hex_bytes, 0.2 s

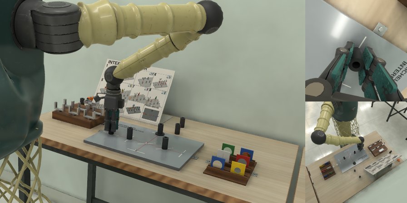R -135 550 1456, 0 100 0, 22 0 98, 21. Base. Camera 590, 2 28 96, 100 -9 0

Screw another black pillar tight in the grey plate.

8008008008187FA810FFF800800800
